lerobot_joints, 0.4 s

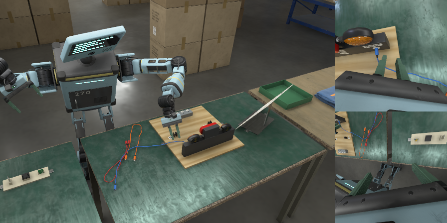R joints 148 67 -80 103 -52 103 -150, 417 -306 1165, 4 41 -91, 35 -86 -37, 110. L joints 142 64 -123 109 65 -58 39, 585 390 901, 53 12 -84, -18 -95 -25, 26. Torso joints 371. Base. Camera 1623 -102 1897, -75 31 -58, 36 93 4
{"right_j1.pos": 148.1, "right_j2.pos": 66.9, "right_j3.pos": -79.5, "right_j4.pos": 103.4, "right_j5.pos": -52.3, "right_j6.pos": 102.8, "right_j7.pos": -149.7, "right_grip.pos": 100, "left_j1.pos": 142.3, "left_j2.pos": 63.9, "left_j3.pos": -123.1, "left_j4.pos": 108.7, "left_j5.pos": 64.7, "left_j6.pos": -58.4, "left_j7.pos": 39.0, "left_grip.pos": 23, "t1.pos": 371.0, "forward.pos": 0.0, "left.pos": 0.0, "turn_left.pos": 0.0}

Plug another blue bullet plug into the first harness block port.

{"right_j1.pos": 148.1, "right_j2.pos": 66.9, "right_j3.pos": -79.5, "right_j4.pos": 103.3, "right_j5.pos": -52.3, "right_j6.pos": 102.8, "right_j7.pos": -149.8, "right_grip.pos": 100, "left_j1.pos": 139.6, "left_j2.pos": 50.9, "left_j3.pos": -122.9, "left_j4.pos": 114.9, "left_j5.pos": 51.6, "left_j6.pos": -63.3, "left_j7.pos": 22.0, "left_grip.pos": 26, "t1.pos": 370.9, "forward.pos": 0.0, "left.pos": 0.0, "turn_left.pos": 0.0}
